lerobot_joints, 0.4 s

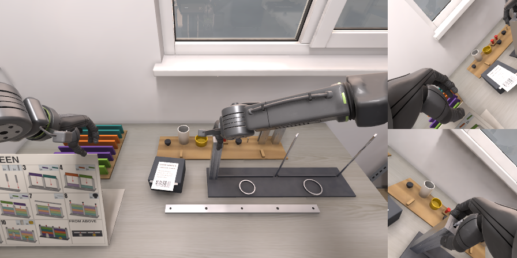R joints 109 28 -126 106 56 -54 97, 557 -79 210, 1 4 -100, 100 -1 1, 27, tips 12 20 105, 21 59 105, 5 59 106, -9 36 47, -18 35 43. L joints 125 77 -117 133 72 -65 52, 445 260 320, 0 0 -100, -99 15 0, 28, tips 13 -19 105, 19 -60 106, 5 -59 105, -8 -34 55, -18 -32 50. Torso joints 739. Base. Head 0 43. Camera 136 1 665, 73 0 -68, 0 -100 0
{"right_j1.pos": 108.9, "right_j2.pos": 27.6, "right_j3.pos": -125.7, "right_j4.pos": 106.1, "right_j5.pos": 55.8, "right_j6.pos": -53.5, "right_j7.pos": 96.9, "right_grip.pos": 33, "right_thumb_x.pos": 12.5, "right_thumb_y.pos": 19.5, "right_thumb_z.pos": 104.8, "right_index_x.pos": 21.1, "right_index_y.pos": 58.9, "right_index_z.pos": 105.5, "right_middle_x.pos": 4.8, "right_middle_y.pos": 59.1, "right_middle_z.pos": 105.6, "right_ring_x.pos": -8.6, "right_ring_y.pos": 35.7, "right_ring_z.pos": 46.7, "right_little_x.pos": -18.2, "right_little_y.pos": 35.0, "right_little_z.pos": 43.0, "left_j1.pos": 125.2, "left_j2.pos": 77.3, "left_j3.pos": -117.4, "left_j4.pos": 133.1, "left_j5.pos": 71.9, "left_j6.pos": -65.2, "left_j7.pos": 51.7, "left_grip.pos": 35, "left_thumb_x.pos": 12.8, "left_thumb_y.pos": -18.5, "left_thumb_z.pos": 104.6, "left_index_x.pos": 19.5, "left_index_y.pos": -59.7, "left_index_z.pos": 105.7, "left_middle_x.pos": 5.1, "left_middle_y.pos": -59.3, "left_middle_z.pos": 105.4, "left_ring_x.pos": -8.0, "left_ring_y.pos": -33.6, "left_ring_z.pos": 55.5, "left_little_x.pos": -17.5, "left_little_y.pos": -32.4, "left_little_z.pos": 50.3, "t1.pos": 739.3, "forward.pos": 0.0, "left.pos": 0.0, "turn_left.pos": 0.0, "pan.pos": -0.1, "tilt.pos": 43.0}

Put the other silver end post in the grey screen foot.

{"right_j1.pos": 112.8, "right_j2.pos": 28.8, "right_j3.pos": -123.9, "right_j4.pos": 107.3, "right_j5.pos": 61.1, "right_j6.pos": -55.0, "right_j7.pos": 93.2, "right_grip.pos": 58, "right_thumb_x.pos": 12.4, "right_thumb_y.pos": 9.0, "right_thumb_z.pos": 104.8, "right_index_x.pos": 20.2, "right_index_y.pos": 69.6, "right_index_z.pos": 105.5, "right_middle_x.pos": 4.9, "right_middle_y.pos": 68.7, "right_middle_z.pos": 105.7, "right_ring_x.pos": -8.6, "right_ring_y.pos": 34.5, "right_ring_z.pos": 51.8, "right_little_x.pos": -18.3, "right_little_y.pos": 34.0, "right_little_z.pos": 45.1, "left_j1.pos": 125.2, "left_j2.pos": 77.4, "left_j3.pos": -117.3, "left_j4.pos": 133.1, "left_j5.pos": 71.9, "left_j6.pos": -65.3, "left_j7.pos": 51.7, "left_grip.pos": 36, "left_thumb_x.pos": 12.9, "left_thumb_y.pos": -18.3, "left_thumb_z.pos": 104.6, "left_index_x.pos": 19.4, "left_index_y.pos": -59.6, "left_index_z.pos": 105.7, "left_middle_x.pos": 5.1, "left_middle_y.pos": -59.4, "left_middle_z.pos": 105.4, "left_ring_x.pos": -8.0, "left_ring_y.pos": -33.7, "left_ring_z.pos": 55.5, "left_little_x.pos": -17.3, "left_little_y.pos": -32.4, "left_little_z.pos": 50.4, "t1.pos": 739.3, "forward.pos": -0.1, "left.pos": 0.0, "turn_left.pos": 0.0, "pan.pos": -0.1, "tilt.pos": 43.0}
